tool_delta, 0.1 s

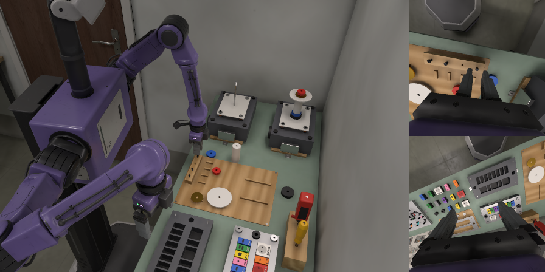R -113 719 501, 0 100 0, 45 0 89, 94. L -18 1023 1061, 0 100 0, 28 0 96, 22. Base. Camera 1092, 1 66 75, 100 -1 0

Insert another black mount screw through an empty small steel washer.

R500500500 L501501525 B500500500
